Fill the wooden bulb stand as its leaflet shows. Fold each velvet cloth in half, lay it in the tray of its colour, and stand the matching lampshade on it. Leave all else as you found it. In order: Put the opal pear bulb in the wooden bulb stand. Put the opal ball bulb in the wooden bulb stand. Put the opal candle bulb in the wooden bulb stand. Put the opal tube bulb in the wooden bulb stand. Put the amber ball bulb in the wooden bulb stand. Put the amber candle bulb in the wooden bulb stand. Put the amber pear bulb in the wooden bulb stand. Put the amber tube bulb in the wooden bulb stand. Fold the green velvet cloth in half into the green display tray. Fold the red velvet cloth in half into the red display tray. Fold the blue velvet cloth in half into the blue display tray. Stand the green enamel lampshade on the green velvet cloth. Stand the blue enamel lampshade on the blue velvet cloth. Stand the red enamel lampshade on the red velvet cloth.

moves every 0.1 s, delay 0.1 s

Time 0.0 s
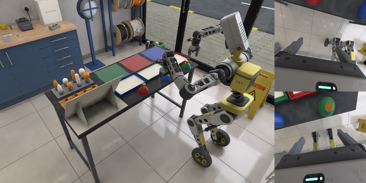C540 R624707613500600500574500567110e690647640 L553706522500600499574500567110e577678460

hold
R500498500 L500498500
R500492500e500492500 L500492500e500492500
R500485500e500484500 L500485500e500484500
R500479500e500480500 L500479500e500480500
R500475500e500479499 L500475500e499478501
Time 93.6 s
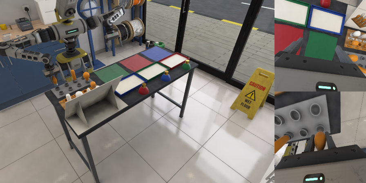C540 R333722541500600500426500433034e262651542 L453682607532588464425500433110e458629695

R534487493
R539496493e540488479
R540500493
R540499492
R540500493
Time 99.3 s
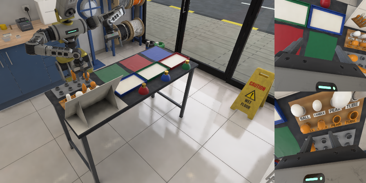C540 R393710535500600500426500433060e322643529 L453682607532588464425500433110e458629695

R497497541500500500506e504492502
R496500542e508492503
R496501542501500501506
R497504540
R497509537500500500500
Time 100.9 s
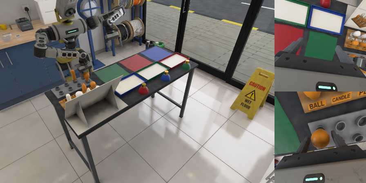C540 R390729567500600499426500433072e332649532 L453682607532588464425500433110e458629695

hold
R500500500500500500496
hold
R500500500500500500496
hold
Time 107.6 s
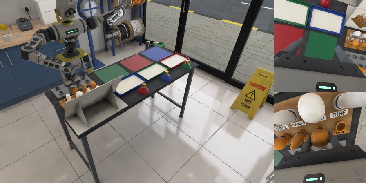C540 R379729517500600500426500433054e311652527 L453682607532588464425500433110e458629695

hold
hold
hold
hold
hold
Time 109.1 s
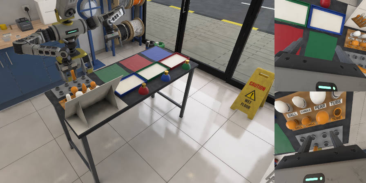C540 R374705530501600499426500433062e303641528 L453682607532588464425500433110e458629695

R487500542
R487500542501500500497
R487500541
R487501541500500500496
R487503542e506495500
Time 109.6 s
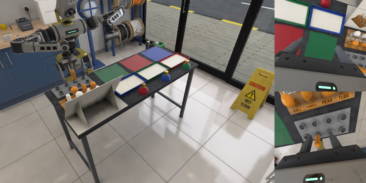C540 R367705553500600499426500433050e299640529 L453682607532588464425500433110e458629695

R488507539
R492521526
R496535514
R498536505
R499531502
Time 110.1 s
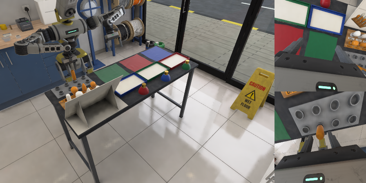C540 R362716568500600499426499433051e304643528 L453682607532588464425500433110e458629695

R500524500
R500517499
R500509500
hold
hold
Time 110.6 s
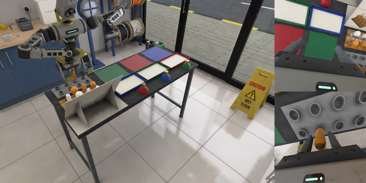C540 R362726568500600499426500433051e307649527 L453682607532588464425500433110e458629695

hold
R500499499500500500496
hold
R500500500500500500496
hold
R500500500500500500496
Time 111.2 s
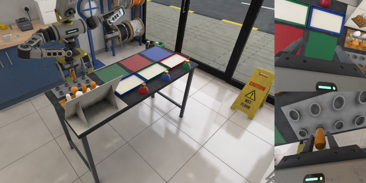C540 R362726568500600499426500433042e306649527 L453682607532588464425500433110e458629695

R500500500
R500500500500500500496
hold
R500500500500500500496
hold
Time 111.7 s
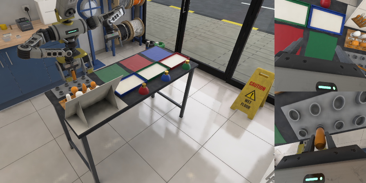C540 R362726568500600499426500433030e306649527 L453682607532588464425500433110e458629695

R500500500500500500496
hold
R500500500500500500496
R500500500500500500505
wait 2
R500490500
R500478500e497485501
R500467500
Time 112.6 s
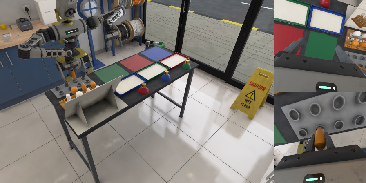C540 R362724568500600499426500433029e306648527 L453682607532588464425500433110e458629695

R500461500501500500500
R500458500
R500458498
R500465488
R500474476
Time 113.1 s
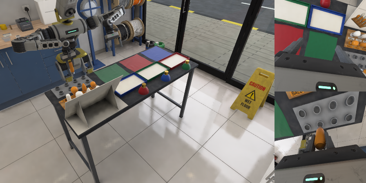C540 R362703567501600500426501433029e301638529 L453682607532588464425500433110e458629695

R501486465
R501496459e485501503
R501501457
R501500457
R501500457
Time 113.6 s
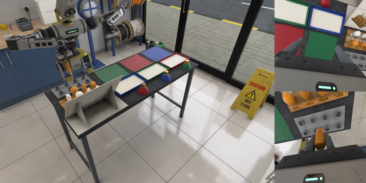C540 R363696548500600501426501433029e293637530 L453682607532588464425500433110e458629695

R501501457
R501500457
R501500457
R501500457
R501501457
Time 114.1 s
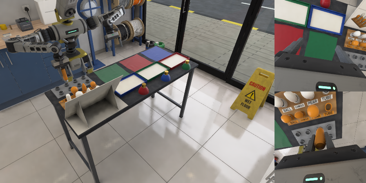C540 R363696524500600501426501433029e291640530 L453682607532588464425500433110e458629695

R501505459e510500498
R501511463
R501523475
R500536488
R500537496
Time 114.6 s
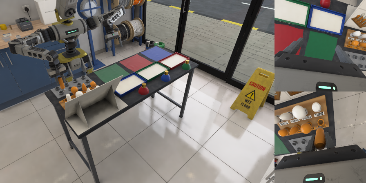C540 R364701504500600501426501433029e296642529 L453682607532588464425500433110e458629695

R500531500
R500524501
R500517500
R500508500
hold
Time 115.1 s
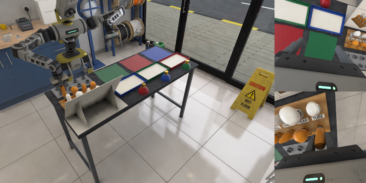C540 R364717503500600500426500433029e297648528 L453682607532588464425500433110e458629695

hold
hold
R501501500
R501503500
R500505500
R500506501
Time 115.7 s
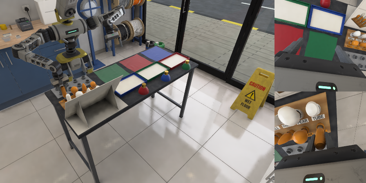C540 R364719503500600500426500433029e298649528 L453682607532588464425500433110e458629695

R500506501
R500505500
R500505500
R501505500
R501505500
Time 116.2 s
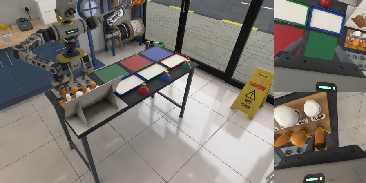C540 R364722503500600500426500433029e298650528 L453682607532588464425500433110e458629695

R500506500
R499506500
R499505500
R500505500
R500505500
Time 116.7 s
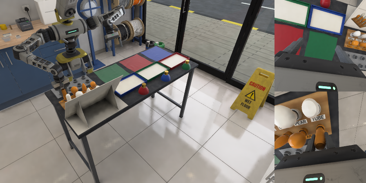C540 R364725503500600500426500433029e298651528 L453682607532588464425500433110e458629695

R500504500
R500503500
R500503500
hold
hold
R500500500
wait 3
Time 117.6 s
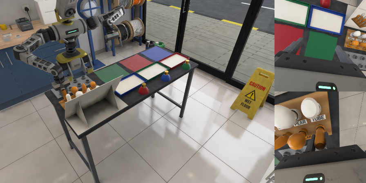C540 R364726503500600500426500433029e299652528 L453682607532588464425500433110e458629695

hold
hold
R500500500500500500515
hold
hold
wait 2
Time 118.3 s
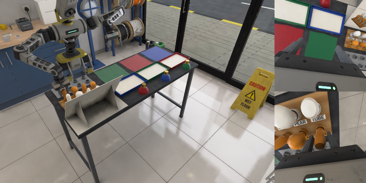C540 R364726503500600500426500433044e299652528 L453682607532588464425500433110e458629695

hold
R500490500 L492502495502504500497
R500477500 L483503490504508500492
R500465499 L474505485505512501500
R500458500500500501500 L469506482506515501495
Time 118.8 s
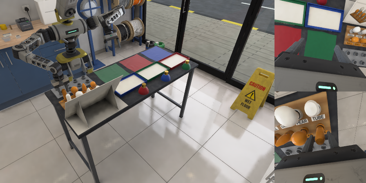C540 R364719503500600500426500433044e298650528 L448683604529589465420503440102e458627691

R500458501500501501500 L467506480507517501500e498485465
R499463502500504500503 L466506480507517501496
R497476504500510500500 L468506482506515500500
R496489507500515501500 L471506484506514500496
R496496508501518500500 L473505484505514501500
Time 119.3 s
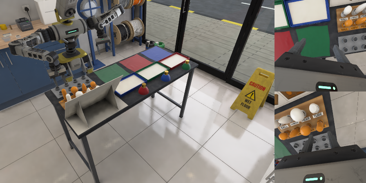C540 R363701505500600500419500441047e295643529 L430686593518594470406508467089e457621672

R495498508501518500503 L473505484505513501496
R495498508500518500500 L473505485505513501500e491496470
R495498508500518500500 L474505485506513501497e489496470
R495498508500517500500e494495502 L474505485505513501500
R495497507500517500504 L474505485505513500496
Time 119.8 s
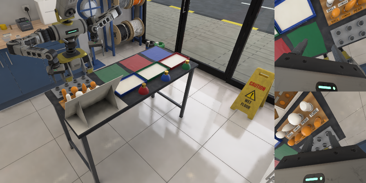C540 R360699509500600500404500472050e292643529 L415689584510597477401508493082e453618655

R495497508500518500500 L474505485505513500500
R495498508500518500500 L474505485505513501496
R496498508500518500500 L474505485506513501500
R496497508501518500504 L474504485505513500496
R495497507501517500500 L474505485505513500500
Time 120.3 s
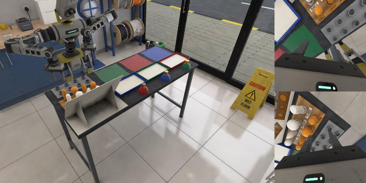C540 R358698513500600500400500507059e288641530 L401692576504599486402507519070e446621638

R495498508500517500500 L475505485505512501496e481506474
R495498508500518500500 L475505485505512501500e480506475
R495498508500517500503 L475505486505513501497e479508476
R496498507500515500500 L477504488505512501500
R497498505500513500500 L481503489504509500500
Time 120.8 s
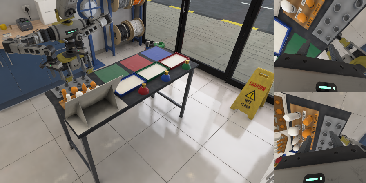C540 R355696518500600500408500539061e284641531 L387695568500600496410502543063e436625623

R498498504500510500500 L486502492503507500500
R498499503500507500500 L491502495502505500500
R499500502 L495501497
hold
hold
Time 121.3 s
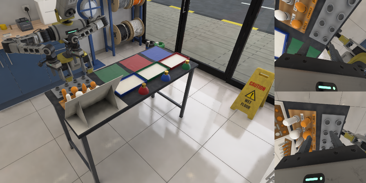C540 R354696519500600500414500551061e283641532 L381696564500600500414500552063e429628617

hold
B500500501
B500500505
B500500512
B500500518
B500500524
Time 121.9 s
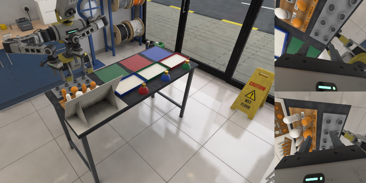C540 R357696520500600500413500549061e285641531 L383696565500600500413500549063e429628619

L501500500 B500500530
B500500535
R501500500 B500500540
B500500546
B500500551
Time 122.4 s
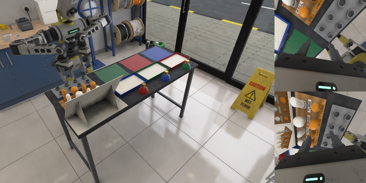C540 R374696523500600500407500537061e300641525 L394696572500600500407500537063e433628630

B500500555
B500500560
L500500501 B500500564
R501500501 B500500568
B500500571
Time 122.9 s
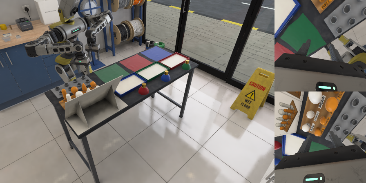C540 R402696534500600500401500515061e328641519 L410696587500600500401500515063e434628651

B500500574
L500500500 B500500576
B500500579
B500500581
B500500582
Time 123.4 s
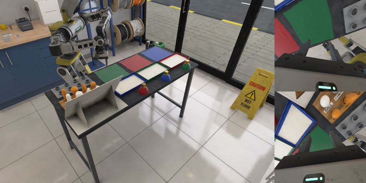C540 R433696558500600500401500485061e366641521 L425696610500600500401500485063e429628678

B500500582
B500500583
B500500583
B500500582
B500500581
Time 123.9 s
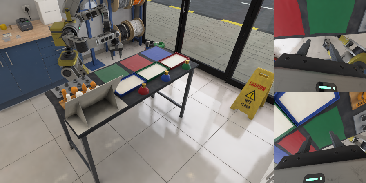C540 R457696592500600500411500454061e405641536 L433696639500600500411500455063e415628705

B500500580
B500500579
B500500577
B500500574
B500500570
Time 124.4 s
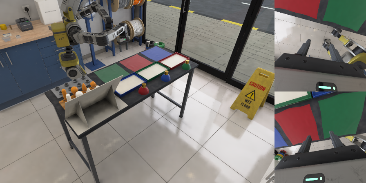C540 R468696630500600500429500430061e436641561 L431696667500600500429500430063e394628725

B500500567
B500500563
B500500559
B500500555
R500500499 B500500550
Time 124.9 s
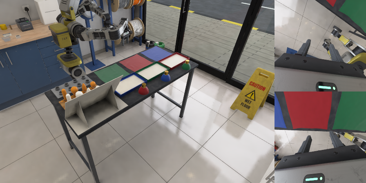C540 R469696662500600500448500414061e455641588 L423696689500600500448500414063e373628737

B500500545
B500500540
B500500534
B500500528
L501500499 B500500523
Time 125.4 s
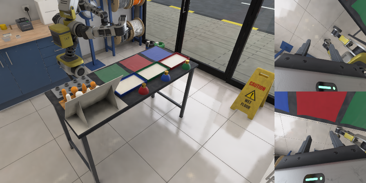C540 R465696682500600500463500407061e463641608 L416696702500600500462500407063e358628741

R500500499 B500500517
B500500511
hold
B503500501
B509500500
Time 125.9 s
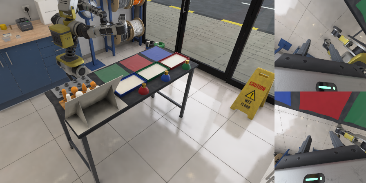C540 R463696687500600500467500406061e465641615 L414696705500600500467500406063e352628741

R501500500 B517500500
B526500500
B533500500
B540500500
B546500501
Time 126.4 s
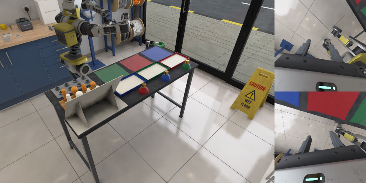C540 R471696698500600500467500406061e472641624 L422696715500600500467500406063e359628750

B551500501
B556500500
B560500500
B563500500
B566500501
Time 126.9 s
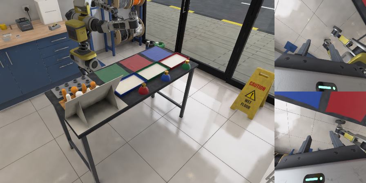C540 R489696723500600500467500406061e489641648 L440696740500600500467500406063e377628774

B568500501
B569500500
B569500500
B568500501
B566500501
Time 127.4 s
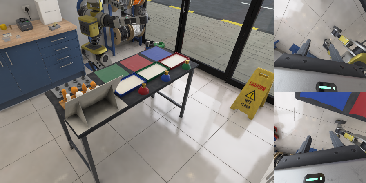C540 R512696754500600500467500406061e512641678 L463696771500600500467500406063e399628804

B564500500
B560500500
B555500500
B550500501
B545500501
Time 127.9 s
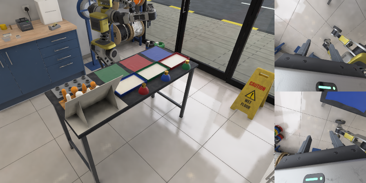C540 R532696781500600500467500405061e533641706 L483696798500600500467500406063e420628832

B539500500
B532500500
B524500500
B517500500
B509500500
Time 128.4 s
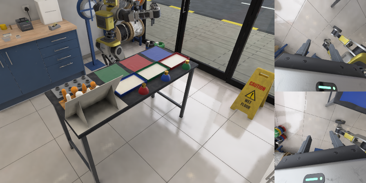C540 R543696796500600500467500405061e545641723 L494696813500600500467500406063e432628848

B503500499
B500500496
B499500490
B500500484
B501500479
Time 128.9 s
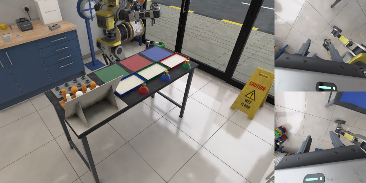C540 R545696794500600500465500406061e546641723 L495696813500600500465500406063e434628850

B501500474
B500500469
R500500499 L500500499 B500500464
R500500499500501500500 B500500459
L501500499500501500500 B500500454
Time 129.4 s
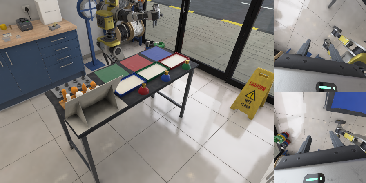C540 R548696779500600500454500411061e541641709 L502696803500600500454500411063e444628848

B500500449
B500500445
B500500441
B500500437
R500500499 B500500434
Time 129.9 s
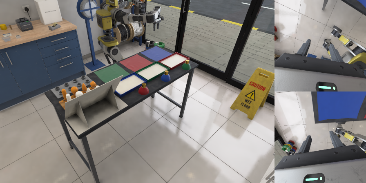C540 R550696752500600500436500423061e529641686 L510696785500600500436500423063e463628841

B500500431
B500500428
B500500425
B500500423
B500500421
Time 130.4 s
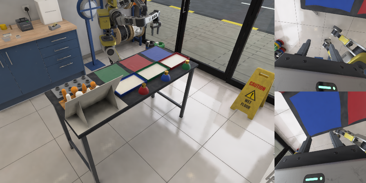C540 R544696716500600500417500444061e506641659 L514696759500600500417500444063e484628827

B500500419
B500500418
B500500417
B500500417
R500500500500500501500 B500500416
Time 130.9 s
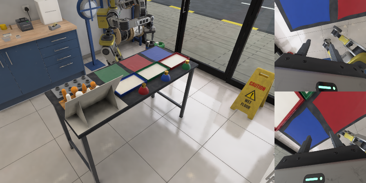C540 R525696680500600500404500472061e471641637 L510696730500600500404500473063e503628804

B500500416
B500500417
B500500418
B500500419
B500500421
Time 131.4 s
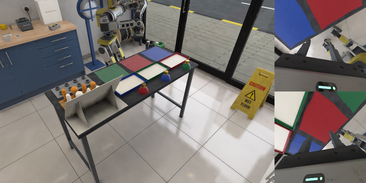C540 R495696650500600501400500505061e431641628 L497696703500600500400500505063e513628775

B500500423
B500500425
B500500428
B500500431
B500500434
